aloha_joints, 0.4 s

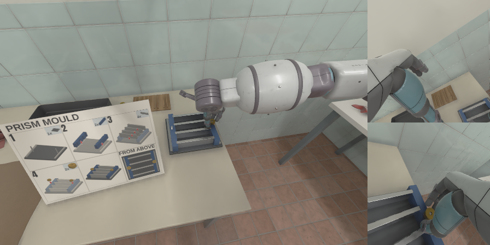R joints 112 52 -104 126 50 -100 126, 621 -232 74, -1 0 -100, 64 -77 -1, 35, tips 21 31 153, 30 88 154, 6 85 154. L joints 130 16 -59 96 69 -115 69, 664 -72 588, 0 0 -100, -100 0 0, 119, tips 22 14 152, 30 -130 154, 6 -130 154. Torso joints 460. Base. Head -11 49. Camera 203 -15 575, 65 -13 -75, -20 -98 0
[2.273, 0.281, -1.023, 1.669, 1.208, -2.012, 1.202, 1.00, 0.022, 0.014, 0.152, 0.030, -0.130, 0.154, 0.006, -0.130, 0.154, 1.963, 0.899, -1.822, 2.193, 0.864, -1.744, 2.205, 0.30, 0.021, 0.031, 0.153, 0.030, 0.088, 0.154, 0.006, 0.085, 0.154, 0.460, 0.000, 0.000, 0.000, -0.199, 0.852]

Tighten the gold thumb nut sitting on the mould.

[2.273, 0.282, -1.022, 1.670, 1.208, -2.012, 1.202, 1.00, 0.022, 0.014, 0.152, 0.030, -0.130, 0.154, 0.006, -0.130, 0.154, 1.974, 0.961, -1.842, 2.236, 0.777, -1.605, 2.002, 0.29, 0.022, 0.031, 0.153, 0.030, 0.085, 0.154, 0.006, 0.085, 0.154, 0.460, 0.000, 0.000, 0.000, -0.198, 0.853]
